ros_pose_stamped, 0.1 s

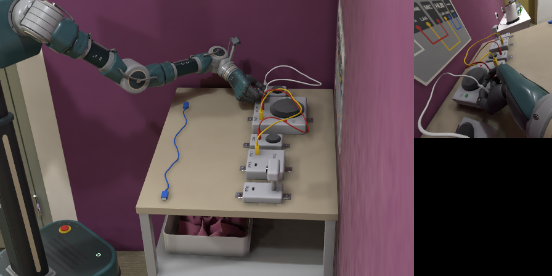R 626 -526 860, 54 -70 -47, -79 -62 2, 0, tips 18 36 106, 19 56 108, 7 45 63, -11 43 56, -22 42 51. Base. Camera -859 -1865 1981, 56 63 -54, 72 -70 -6
pose: {position: {x: 0.6259, y: -0.5261, z: 0.8603}, orientation: {x: 0.772, y: -0.371, z: 0.461, w: 0.232}}
gripper: {position: 0.0000}
thumb: {thumb_x: 0.0184, thumb_y: 0.0355, thumb_z: 0.1061}
index: {index_x: 0.0193, index_y: 0.0560, index_z: 0.1079}
middle: {middle_x: 0.0067, middle_y: 0.0446, middle_z: 0.0630}
ring: {ring_x: -0.0105, ring_y: 0.0427, ring_z: 0.0559}
little: {little_x: -0.0220, little_y: 0.0420, little_z: 0.0506}
base: {forward: 0.0000, left: 0.0000, turn_left: 0.000}

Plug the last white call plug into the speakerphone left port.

pose: {position: {x: 0.6206, y: -0.5190, z: 0.8528}, orientation: {x: 0.795, y: -0.377, z: 0.416, w: 0.229}}
thumb: {thumb_x: 0.0192, thumb_y: 0.0472, thumb_z: 0.1010}
index: {index_x: 0.0219, index_y: 0.0414, index_z: 0.0973}
middle: {middle_x: 0.0067, middle_y: 0.0447, middle_z: 0.0637}
ring: {ring_x: -0.0107, ring_y: 0.0430, ring_z: 0.0557}
little: {little_x: -0.0216, little_y: 0.0420, little_z: 0.0506}
base: {forward: -0.0001, left: 0.0001, turn_left: 0.000}
